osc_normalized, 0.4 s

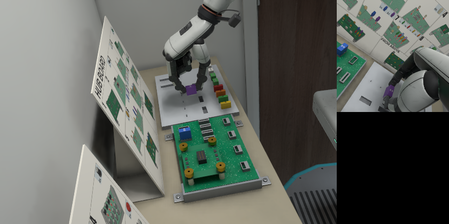R 565 -15 69, -1 -1 -100, 99 11 -1, 12, tips 21 42 176, 22 87 178, 9 64 89, -14 60 80, -31 60 72. Camera 528 809 561, 11 -82 -57, -99 -2 -17

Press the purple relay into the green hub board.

[0.114, 0.515, -0.004, 0.005, 0.005, -0.002, 1.00, 0.000, 0.000, 0.000, 0.000, 0.000, 0.000, 0.000, 0.000, 0.000, 0.000, 0.000, 0.000, 0.000, 0.000, 0.000]
